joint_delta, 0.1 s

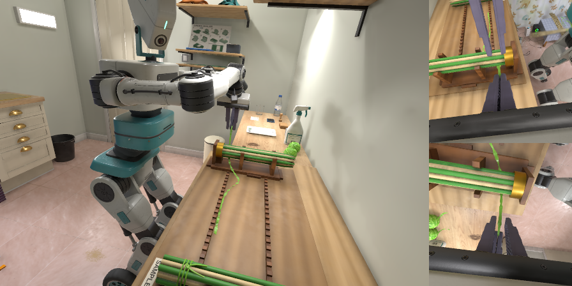R joints 96 15 -82 96 -80 77 -8, 414 85 193, 0 38 -93, -100 1 1, 20. L joints 105 68 -107 111 -48 58 -62, 413 156 170, -1 -70 -71, -100 1 0, 2. Torso joints 309. Base. Camera 495 -810 467, -16 91 -38, 98 20 8

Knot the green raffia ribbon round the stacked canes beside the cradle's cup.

R501461494474486492511500 L498501502500502498497498 B500500500
